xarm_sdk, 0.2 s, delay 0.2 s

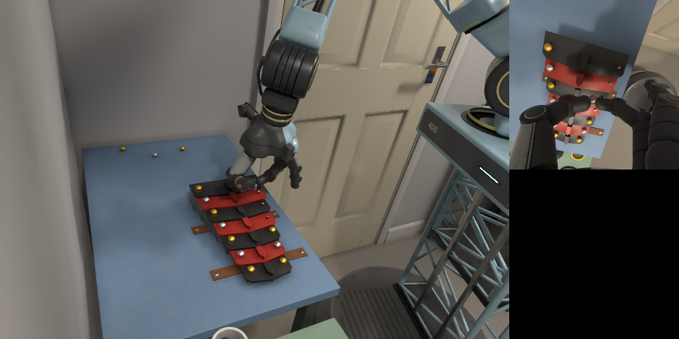R 604 21 96, 8 -15 -99, -88 -48 0, 6, tips 0 -17 158, 30 95 176, 0 12 160, -30 96 176. Camera 743 665 555, -17 -83 -54, -99 13 11
arm.set_servo_cartesian([604.2, 20.9, 96.3, -180.0, -9.8, -61.1])
arm.set_gripper_position(34)
arm.move_thumb(0.0, -17.4, 158.3)
arm.move_index(30.3, 95.3, 176.0)
arm.move_middle(0.0, 12.0, 160.4)
arm.move_ring(-30.3, 96.4, 176.0)

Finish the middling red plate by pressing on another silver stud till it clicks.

arm.set_servo_cartesian([573.9, 59.5, 72.4, -180.0, -9.6, -52.7])
arm.set_gripper_position(0)
arm.move_thumb(0.0, -9.5, 154.1)
arm.move_index(30.3, 94.9, 176.2)
arm.move_middle(0.0, 0.0, 153.4)
arm.move_ring(-30.3, 95.9, 176.3)
